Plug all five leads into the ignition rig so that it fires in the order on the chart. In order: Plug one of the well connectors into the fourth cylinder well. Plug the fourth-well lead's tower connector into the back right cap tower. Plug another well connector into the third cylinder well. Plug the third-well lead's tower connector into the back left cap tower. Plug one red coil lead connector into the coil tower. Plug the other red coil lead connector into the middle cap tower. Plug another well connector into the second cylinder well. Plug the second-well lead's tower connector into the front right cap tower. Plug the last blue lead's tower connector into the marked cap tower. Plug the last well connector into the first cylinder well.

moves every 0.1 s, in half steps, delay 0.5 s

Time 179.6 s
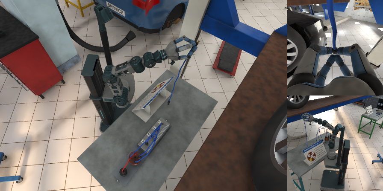C559 R577647423593466516464433566010t500479655i519500655m500508650r491500650e456707414

Rt499524486i465497475
Rt499524486i465497475
Rt499524486i465496475
Rt499524486i465496475
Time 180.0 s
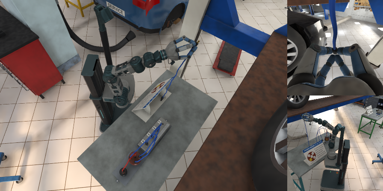C559 R577647423593466516464433566010t500479655i519500655m500508650r491500650e456707414

Rt499524486i465496475
Rt499524486i465496475
Rt499524486i465496475
Rt499524486i465496475
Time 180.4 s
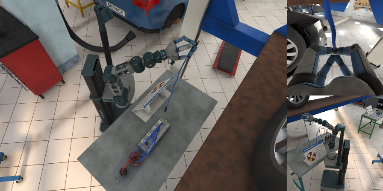C559 R577647423593466516464433566010t500479655i519500655m500508650r491500650e456707414

Rt499524486i465496475
Rt499524486i465496475
Rt499524486i465496475
Rt499524486i465496475
